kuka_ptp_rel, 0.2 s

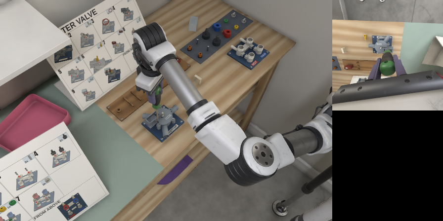R joints -78 106 76 86 73 106 153, 683 289 227, -3 -2 -100, -26 97 -1, 31. Torso joints 615. Base. Camera 299 632 931, 38 -39 -84, -71 -70 0

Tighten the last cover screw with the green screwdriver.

PTP_REL {A1 -0.53, A2 1.63, A3 1.79, A4 -0.03, A5 -1.78, A6 -1.80, A7 -23.53}
GRIP(21.7)
